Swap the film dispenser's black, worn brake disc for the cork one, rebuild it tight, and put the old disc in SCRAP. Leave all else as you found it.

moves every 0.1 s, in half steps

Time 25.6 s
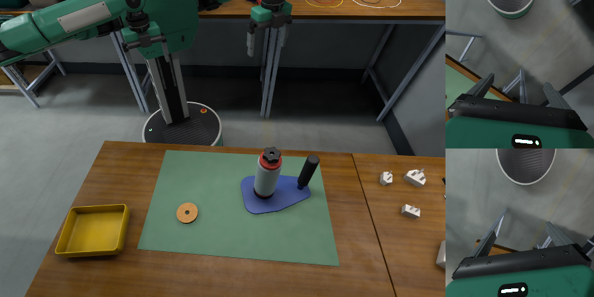C552 R435615437501600500589499545110e349575404 L534601430500600500589500545110e565558517

R498498502 L498498502
B501502499
B505506495
B511512490
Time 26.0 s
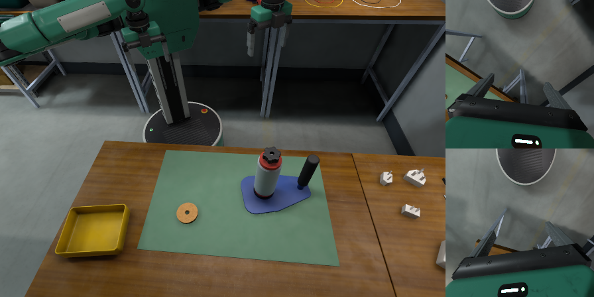C552 R435615437501600500590499544110e349575404 L534600430500600500590500544110e566558516

B517518486
B522524482
B527529477
B531534473
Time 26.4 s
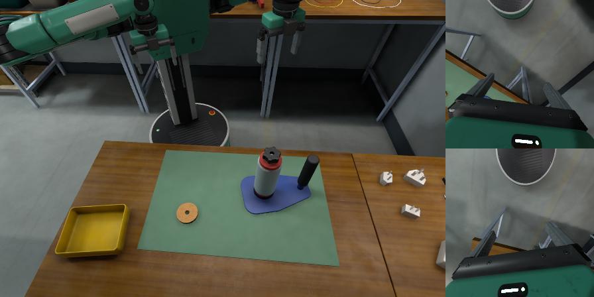C552 R443615432501600500592499538110e355575405 L542601418500600500592500539110e577558504

B535538469
B539542466
B543545464
B545548462
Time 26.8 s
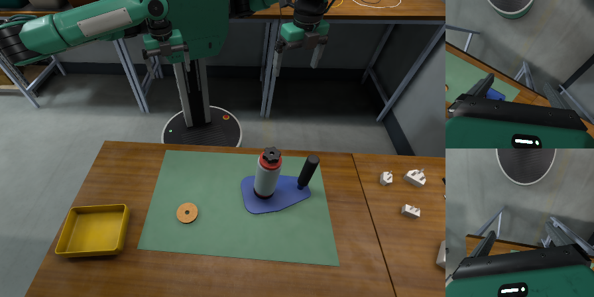C552 R454615424501600500595499530110e364575404 L551601401500600500595500530110e596558482

B547550460
B549552458
B549552458
B549552458
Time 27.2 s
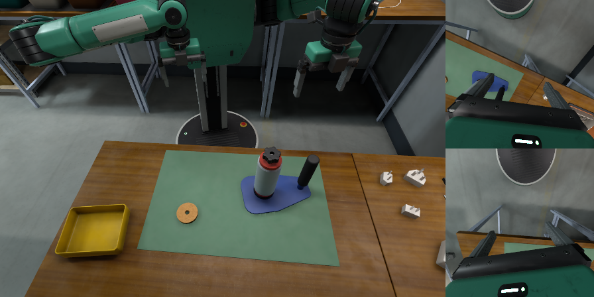C552 R470615409501600500599499517110e376575403 L563601373500600500599500517110e616558451

B548551458
B548551459
B546549461
B543546463
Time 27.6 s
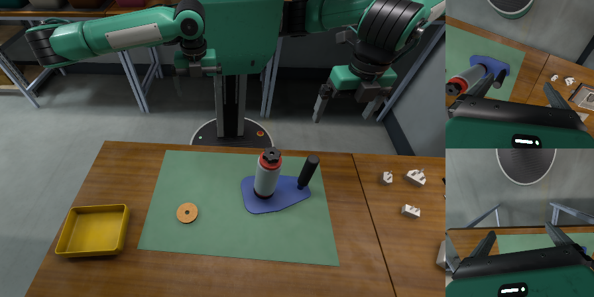C552 R480615397501600500600499506110e388575400 L569601351500600500600500506110e631558419

B540542466
B536538470
B532535472
B527530476
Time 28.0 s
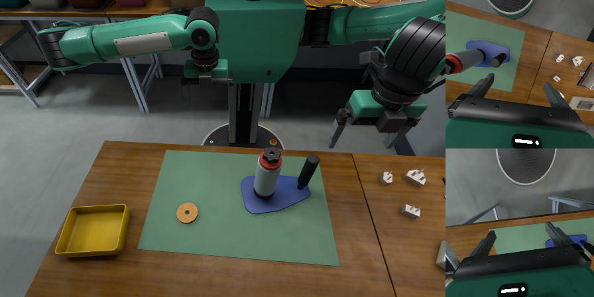C552 R489615383501600500600499496110e397575397 L572601329500600501600500496110e641558392

B522524481
B517519485
B512513489
B506507494
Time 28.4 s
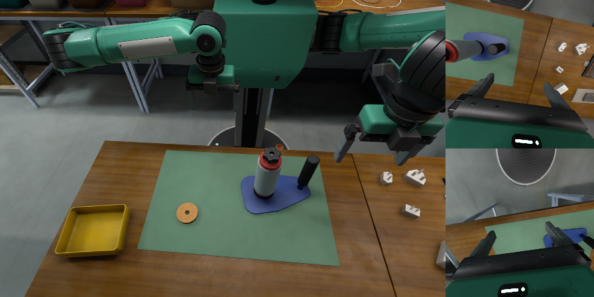C552 R492615378501600500600499492110e401575395 L573601320500600501600500492110e645558379

hold
hold
hold
hold
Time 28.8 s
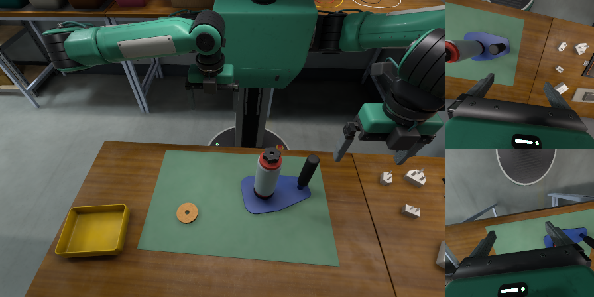C552 R491615379501600500600499491110e401575395 L573600321500600500600500492110e645558378

hold
hold
hold
hold
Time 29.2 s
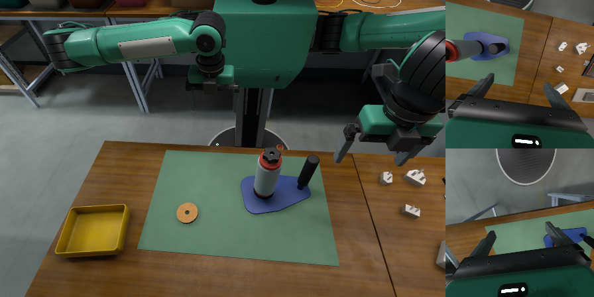C552 R492615378501600500600499491110e401575395 L573601320500600500600500492110e645558378

R505492495500522500500 L503500512504522499500
R513486485500548502494 L503504522508544498495
R520480477500570502500 L506506529511564496500
R523476473498584502490e527464490 L510506535513576493492e494510491
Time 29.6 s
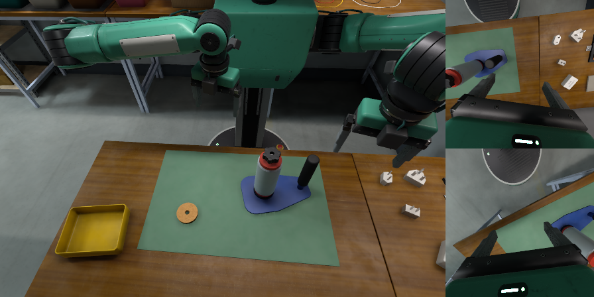C552 R495612374500600500589500454100e404572393 L574602325503600506590500457101e645560377

R525472472498590500500e527458494 L508508537514582491500e492506491
R525472472498594500496e527460494 L508506537514584489497e487490497
R523474473498594500500e529462494 L508506535511582485500e485468507
R524474470498594500496e529462494 L510506535509584484497e483452516
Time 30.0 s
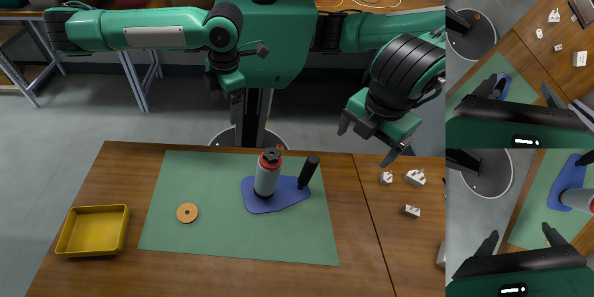C552 R499607368499600500547500412096e410563392 L575604331515598510555500416098e644558378

R525474472498592500500e530464496 L509506531506582482500e483454516
R525476472498592500497e530464498 L506508529504582481497e485460516
R524478470498592500500e530464498 L505510525502584479500e490476510
R524480470498592500496e533466499 L503510522500582480497e499492504
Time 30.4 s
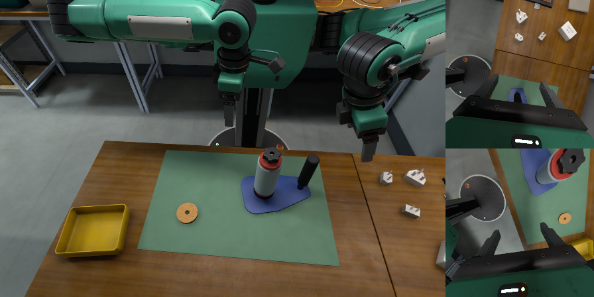C552 R505602361500600500472500404085e417554392 L577606338534594495488499401089e641549382

R525482472498594500500e535466499 L498510519496582480500e505498503
R525484472498594500496e535466499 L496510517494582481497e510500506
R525486472498592500500e535466501 L491512516490582480500e516502509
R524486470498592500497e537468500 L489514515486582483500e523508511
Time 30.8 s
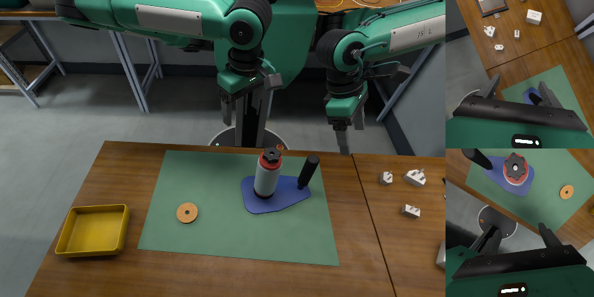C552 R511599354500600500417500444078e425547392 L575609341536587468433500426086e644549383

R524488470498592500500e539470500 L485512514483582485500e532512514
R524490470498594500496e541470499 L480512512479582488495e541518518
R525492472498592500500e541472501 L476514513478580491500e547528520
R523494473498592500497e543474501 L474514514476580493500e558538524
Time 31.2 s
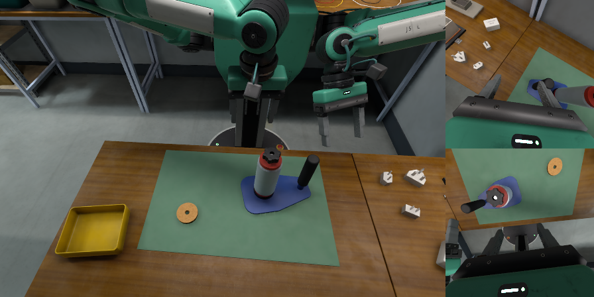C552 R515597348500600500400500501074e433540392 L572612343518579441404500470081e652552387

R522496471498592500500e545476501 L472514514475580497500e570552532
R524496470498592500496e547476500 L469516517476580501495e580564540
R525496472500592500500e549478500 L469516519477580505500e585576551
R523496473500592500497 L469512519477576509500
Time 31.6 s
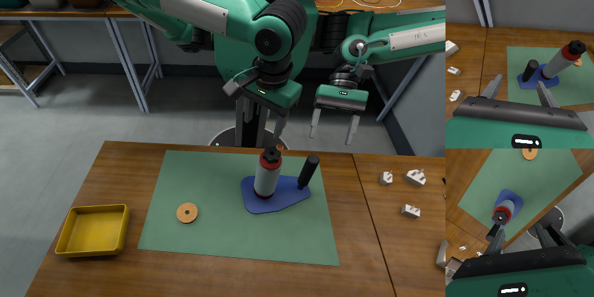C552 R521597342500600501423500564067e443534393 L565615346478567429404500529076e668565396

R523496473498592500500 L475510518482562510500
R521498473498586500500 L481506514488544509500
R514498479498568500500 L488502509495524505500
R507498486500550500500
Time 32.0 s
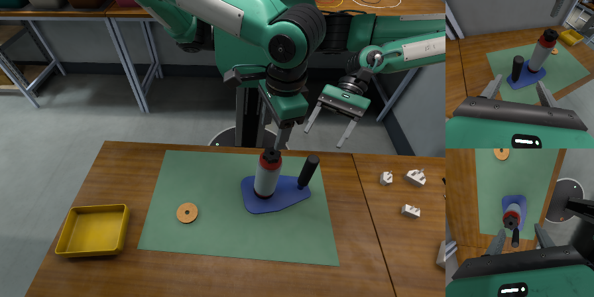C552 R526596336500600500475500597064e453530394 L561617349451557435420500560076e678576405

R503498493500528500500 L496498501500502500500
R500498500500508500497
R498498502498500500497
R499498504
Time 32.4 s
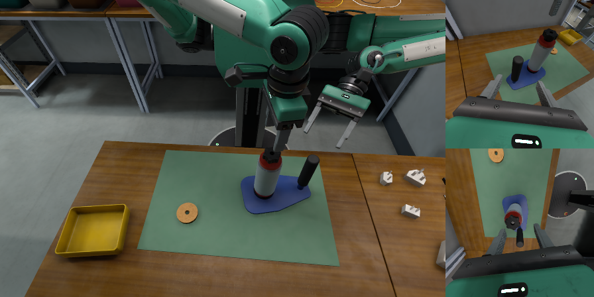C552 R526596335500600500487500599061e455530394 L561617349450557435421500561076e678576405

hold
hold
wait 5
R495496505 L497498505
hold
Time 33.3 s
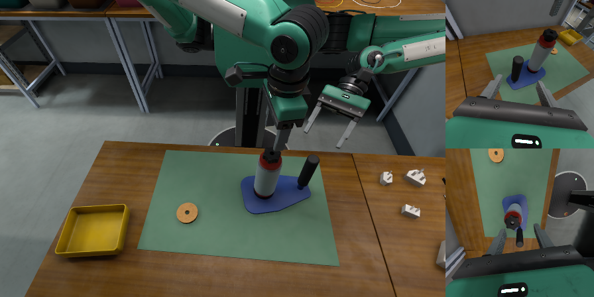C552 R526596335500600500487500599061e454529394 L561617349450558435421500561076e678576405

hold
hold
R497518486500498500496 L489506486500500500494
R496538474500498500495 L479512468500500500486
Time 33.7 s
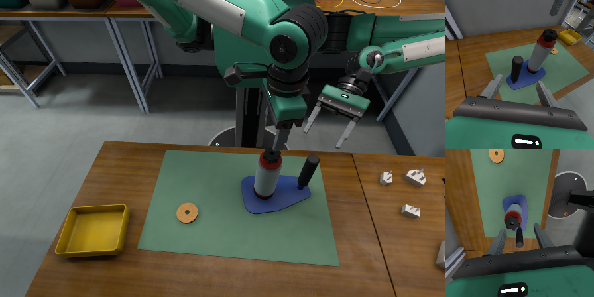C552 R526597334500600500486500599060e455530393 L560617348450557435421500561070e677576404

R495552475502498500500 L471522449
R497554484 L465526442500502500500
R497540497 L467526450
R499522504 L469526462e466498458
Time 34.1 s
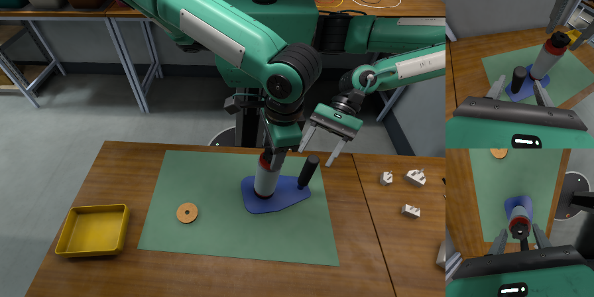C552 R526608330500600501485499599056e455535389 L554623336450558436421500561062e670576394

R499506504498500498500 L473524471e470502464
L478518476500500500497
R498498502 L487510488500500500497
hold
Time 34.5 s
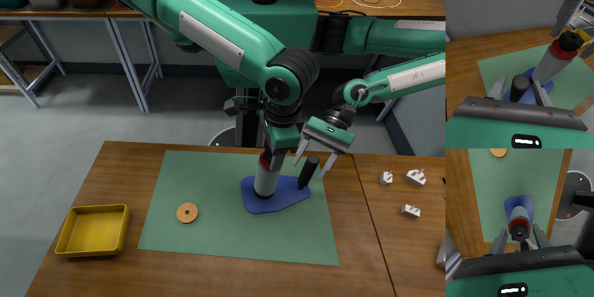C552 R526609330500600500485500599056e455535389 L550628331450558436421499561059e666577388

hold
R498498502500500500468 L498496502498500500460
L498498500498500500460
L498498502500500500478
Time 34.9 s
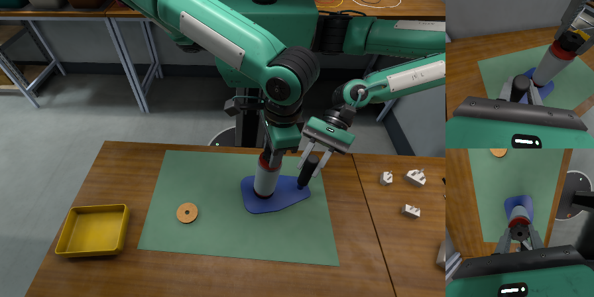C552 R526609330500600500485500599037e455535389 L550627331450557435421500561029e666577388

hold
hold
hold
R498498502500466500500
R498498502500430500500e488520484
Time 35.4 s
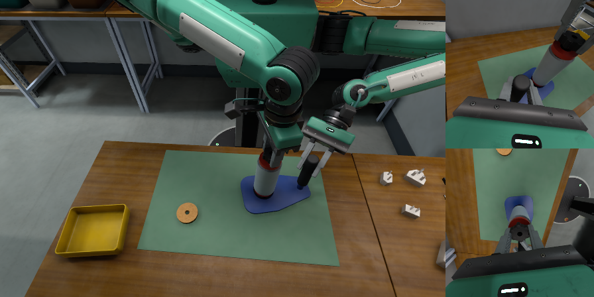C552 R526609330500600500470500595036e454536388 L550627331450557435421500561029e666577388

R498498502500404500500
R498498502502390498500
R498498502502386498500
R498498502502386500500e485536479
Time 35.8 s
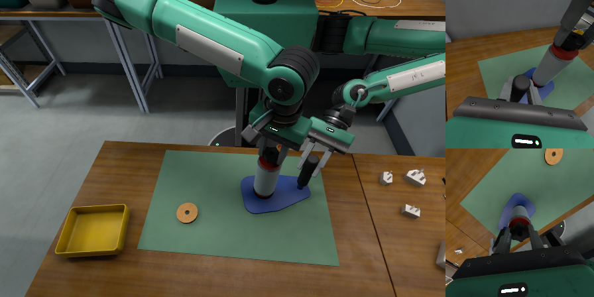C552 R526609330500600500411500545036e450542384 L550627331450557435421500561029e666577388

R498498502502386498500
R498498502502388498500
R498498502502388500500
R498498502502386500500e490534484
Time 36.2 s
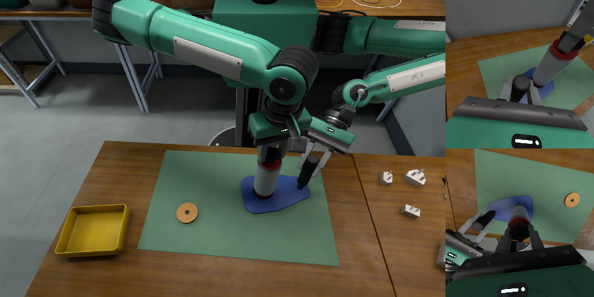C552 R526609330500600499406499465036e447549380 L550627331450557435421500561029e666577388

R498500502504386499500
R498500502504386499500
R498500502502388500500
R498500502502388500500e497528486
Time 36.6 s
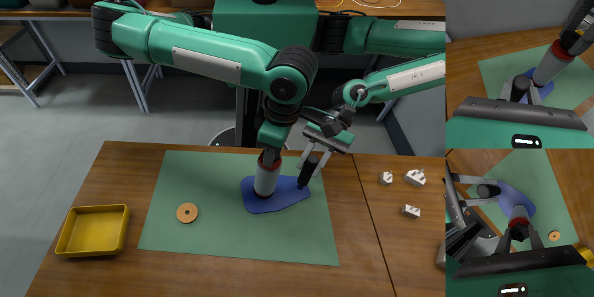C552 R526609330500600499464499407036e445556377 L550627331450557435421500561029e666577388

R498500502504388499500
R498500502502386500500
R498500502502386500500
R498500502504388501500e504526489
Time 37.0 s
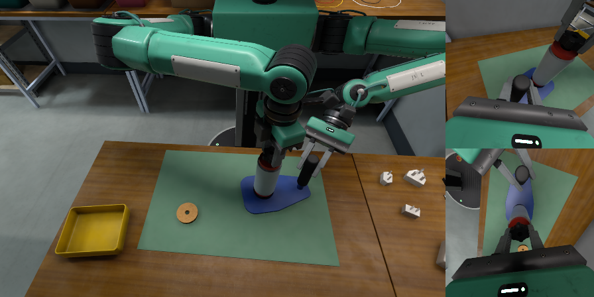C552 R526609330500600499545499411036e444562375 L550627331450557435421500561029e666577388

R498500502502388502500
R498500502502386502500
R498500502502386502500
R498500502502388502500
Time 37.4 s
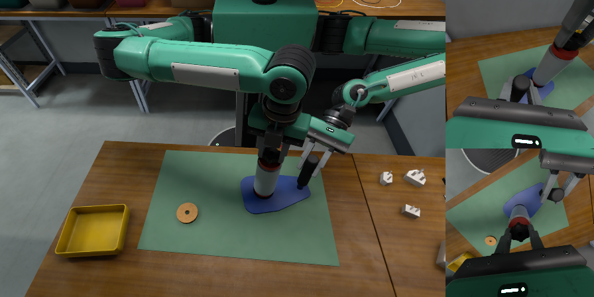C552 R526609330501600499596499473036e443567373 L550627331450557435421500561029e666577388

R498500502502386502500e507516492
R498500502502390502500
R498500502502406502500
R498500502500426502500
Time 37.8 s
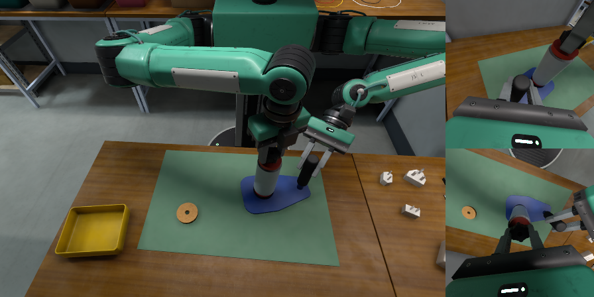C552 R526609330501600500589499545036e443570372 L550627331450557435421500561029e666577388

R498500502500450502500
R498500502500468502517
R498500502500484502500
hold
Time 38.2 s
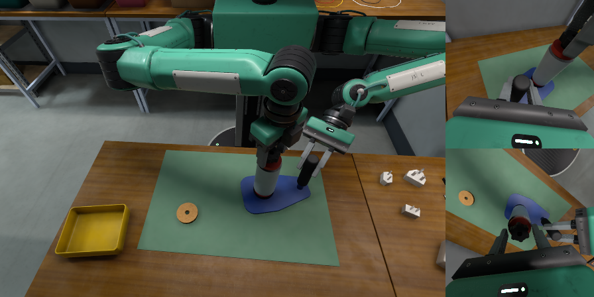C552 R526609330500600500578500563053e443572371 L550627331450557435421500561029e666577388

hold
R499498504500508500500
R498498502500546500500
R498498502500588500500
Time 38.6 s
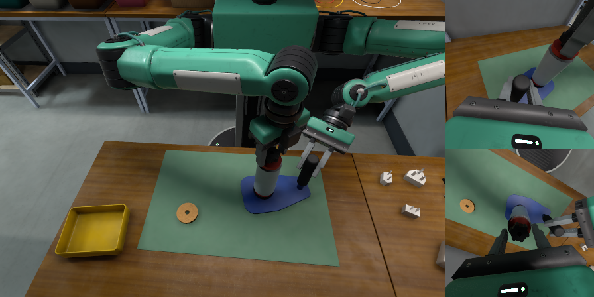C552 R526609330500600500590500543053e444571371 L550627331450557435421500561029e666577388

R498498502498608500500e501480506
R497496503498612500500
R497496503498612500500
R498498502500614500500
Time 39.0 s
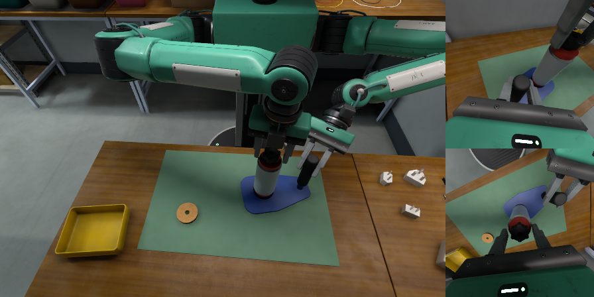C552 R526609330500600500593500463053e444567373 L550627331450557435421500561029e666577388

R499498504500614500500e506478507
R497498503500612500500
R498498502498612500500
R498498502498612500500
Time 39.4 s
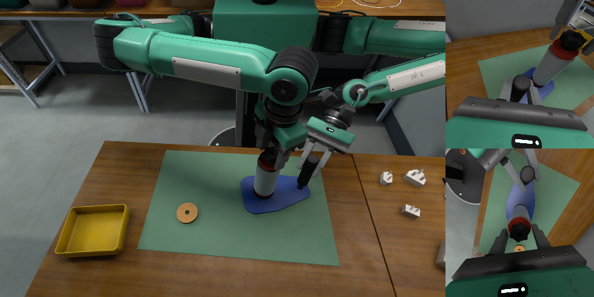C552 R526609330500600500535500406053e444562375 L550627331450557435421500561029e666577388

R499498504498614500500
R497498503498614500500e506472511
R497498503500614500500
R498496502498612500500
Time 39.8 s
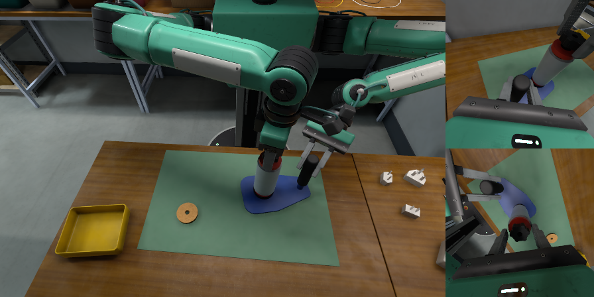C552 R526609330500600500453500412053e445556377 L550627331450557435421500561029e666577388

R498498502498612500500
R498498502498612500500e511472512
R497498503500614500500
R499498504500612500500
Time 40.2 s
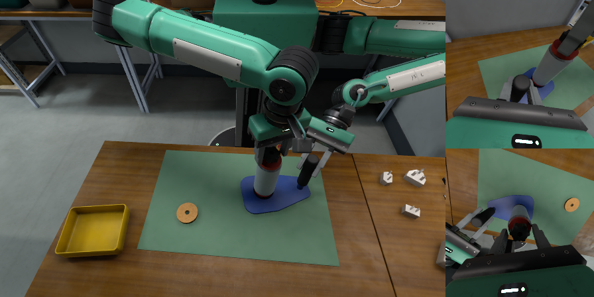C552 R526609330500600501403500475053e447550380 L550627331450557435421500561029e666577388

R498498502498612500500
R497498503498614502500e518468517
R497498503498614500500
R498496502498612500500
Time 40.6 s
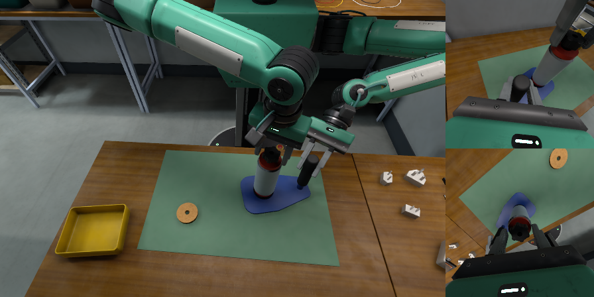C552 R526609330500600500417500555053e449543384 L550627331450557435421500561029e666577388

R498498502500612500500
R498498502500610500500
R497498503500592500500e524472515
R497498503500568500500
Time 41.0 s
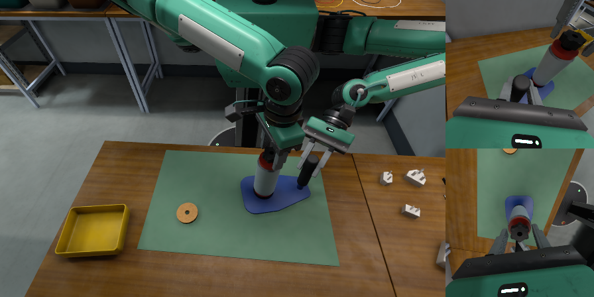C552 R526609330500600500475500597053e454537388 L550627331450557435421500561029e666577388

R497498503500538500500
hold
R498498502
R498498502500500500471
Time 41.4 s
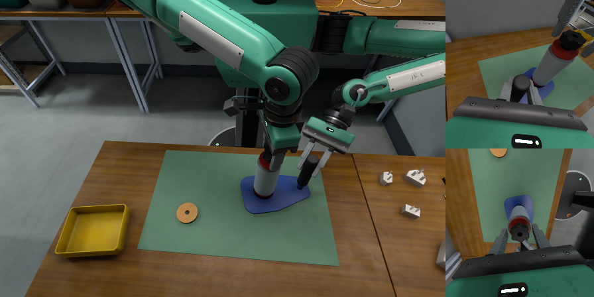C552 R526609330500600500485500599053e455535389 L550627331450557435421500561029e666577388

hold
hold
hold
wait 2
R498498502500466500500
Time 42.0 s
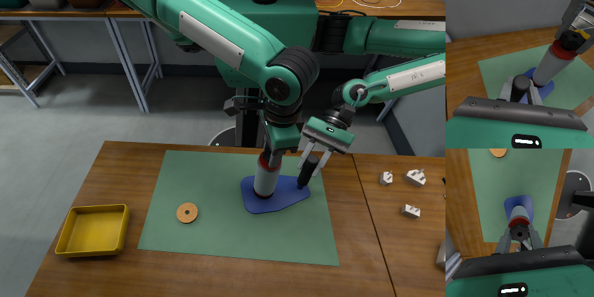C552 R526609330500600500486500599037e455535389 L550627331450557435421500561029e666577388

R498498502500428500500
R498498502500404500500
R499498504500394498500
R499498504500390498500
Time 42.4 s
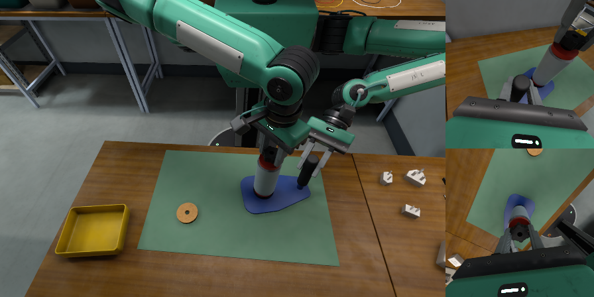C552 R526609330500600500437500578037e451541385 L550627331450557435421500561029e666577388

R499498504502386500500e487536478
R499498504502386498500
R499498504502386498500
R499498504502388500500
